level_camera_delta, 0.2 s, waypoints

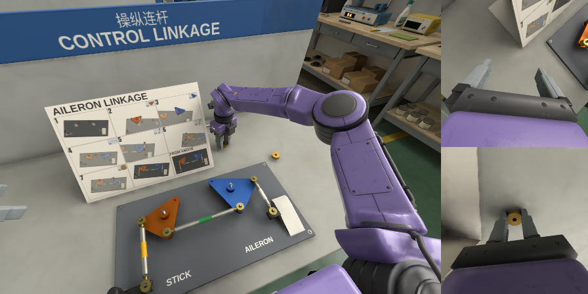R 12 525 531, 0 100 0, 73 0 68, 30. L -497 393 207, 28 85 45, 85 0 -53, 94. Base. Head -20 46. Camera 542, 0 72 70, 100 0 0

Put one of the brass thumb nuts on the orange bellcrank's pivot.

R510460490501501500490 L500500500 B500500500
